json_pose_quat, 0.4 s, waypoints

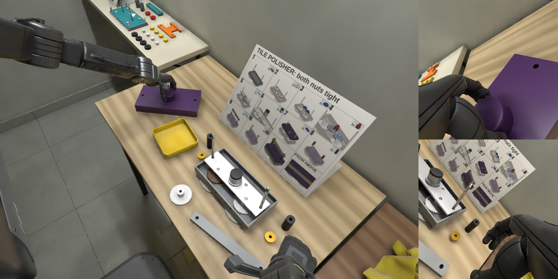R 401 -229 174, 0 0 -100, 97 26 0, 39, tips 13 14 104, 20 65 105, 6 65 105, -8 34 55, -18 33 50. L 543 457 52, 2 -1 -100, -88 -48 -1, 46, tips 13 -11 104, 21 -70 105, 5 -71 105, -9 -36 47, -18 -35 42. Base. Camera 213 -239 724, 38 49 -79, 80 -60 0
{"right": {"position": [0.401, -0.229, 0.174], "rotation": [0.001, -0.610, -0.793, -0.001], "gripper": 0.039, "thumb": [0.013, 0.014, 0.104], "index": [0.020, 0.065, 0.105], "middle": [0.006, 0.065, 0.105], "ring": [-0.008, 0.034, 0.055], "little": [-0.018, 0.033, 0.050]}, "left": {"position": [0.543, 0.457, 0.052], "rotation": [0.001, -0.861, 0.509, -0.010], "gripper": 0.046, "thumb": [0.013, -0.011, 0.104], "index": [0.021, -0.070, 0.105], "middle": [0.005, -0.071, 0.105], "ring": [-0.009, -0.036, 0.047], "little": [-0.018, -0.035, 0.042]}, "base": [0.000, 0.000, 0.000]}

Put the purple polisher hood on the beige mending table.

{"right": {"position": [0.402, -0.229, 0.174], "rotation": [0.002, -0.610, -0.793, -0.001], "little": [-0.018, 0.033, 0.049]}, "left": {"position": [0.544, 0.455, 0.052], "rotation": [0.002, -0.861, 0.509, -0.010], "gripper": 0.031, "thumb": [0.015, -0.034, 0.100], "index": [0.019, -0.059, 0.104], "middle": [0.005, -0.059, 0.103]}}
